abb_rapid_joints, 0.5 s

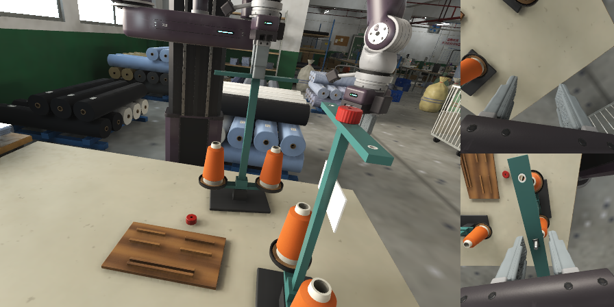R joints -55 27 30 89 0 34 -32, 295 145 385, 0 0 -100, -100 6 0, 36. L joints 24 45 30 83 1 22 -1, 435 356 269, 0 -1 -100, -40 92 -1, 60. Torso joints 949. Base. Camera 939 -12 460, -90 16 -42, 12 99 10
T_ROB_R: MoveAbsJ [-54.8,26.7,29.9,88.8,0.1,34.3,-31.5], vmax, fine, tool0;
T_ROB_R: g_MoveTo 35.6;
T_ROB_L: MoveAbsJ [24.1,45.2,29.9,82.7,0.9,22.3,-1.3], vmax, fine, tool0;
T_ROB_L: g_MoveTo 59.7;
Set_torso [949.2];
Set_base [0.0,0.0,0.0];

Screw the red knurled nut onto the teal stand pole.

T_ROB_R: MoveAbsJ [-49.5,23.1,26.9,89.0,0.2,40.7,-39.5], vmax, fine, tool0;
T_ROB_L: MoveAbsJ [24.0,45.3,29.8,82.6,0.8,22.4,-1.1], vmax, fine, tool0;
Set_base [0.1,-0.1,0.0];
